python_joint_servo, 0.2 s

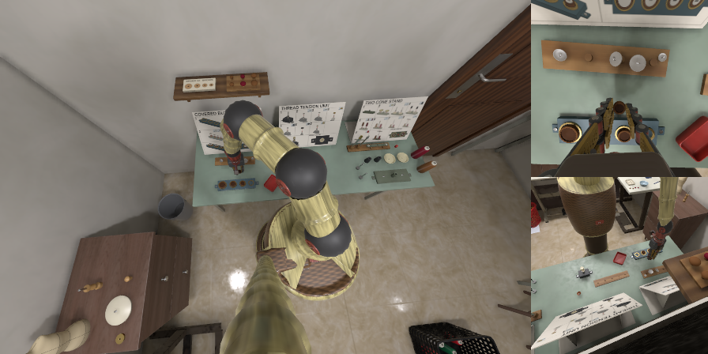R joints -30 43 45 74 0 17 30, 511 276 59, 1 0 -100, -1 -100 0, 24. Torso joints 413. Base. Camera 34 187 1128, 35 -6 -93, -17 -99 0
arm.servo_j([-0.520, 0.758, 0.787, 1.283, 0.000, 0.299, 0.532])
arm.gripper.move(0.024)
torso.move(0.413)
base.move(0.000, 0.000, 0.000)

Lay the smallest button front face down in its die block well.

arm.servo_j([-0.514, 0.705, 0.806, 1.336, 0.011, 0.287, 0.363])
arm.gripper.move(0.000)
